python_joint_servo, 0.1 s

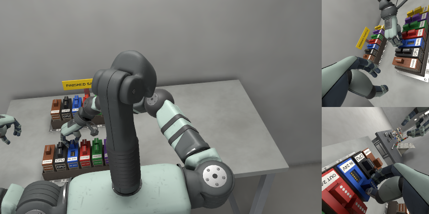R joints 105 -14 54 59 15 -30 -81, 507 201 958, 7 5 -100, -2 100 5, 9, tips 12 28 103, 20 50 104, 6 49 105, -9 36 48. L joints 159 79 38 106 65 -18 -90, 451 381 1074, 0 0 -100, -86 50 -1, 30, tips 13 -18 105, 20 -60 105, 6 -60 105, -9 -34 56. Torso joints 756. Base. Camera -411 -7 1873, 76 -12 -64, -16 -99 0
right.servo_j([1.831, -0.237, 0.950, 1.030, 0.269, -0.528, -1.421])
right.gripper.move(0.009)
right.move_thumb(0.012, 0.028, 0.103)
right.move_index(0.020, 0.050, 0.104)
right.move_middle(0.006, 0.049, 0.105)
right.move_ring(-0.009, 0.036, 0.048)
left.servo_j([2.778, 1.384, 0.664, 1.848, 1.133, -0.308, -1.565])
left.gripper.move(0.030)
left.move_thumb(0.013, -0.018, 0.105)
left.move_index(0.020, -0.060, 0.105)
left.move_middle(0.006, -0.060, 0.105)
left.move_ring(-0.009, -0.034, 0.056)
torso.move(0.756)
base.move(0.000, 0.000, 0.000)

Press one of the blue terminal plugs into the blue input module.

right.servo_j([1.792, -0.258, 0.927, 0.996, 0.264, -0.526, -1.431])
right.gripper.move(0.000)
right.move_thumb(0.020, 0.070, 0.073)
right.move_index(0.016, 0.028, 0.094)
right.move_middle(0.003, 0.025, 0.090)
right.move_ring(-0.009, 0.037, 0.047)
left.servo_j([2.768, 1.375, 0.661, 1.833, 1.123, -0.316, -1.570])
left.move_thumb(0.013, -0.018, 0.104)
left.move_index(0.020, -0.061, 0.105)
left.move_ring(-0.009, -0.034, 0.055)
torso.move(0.755)
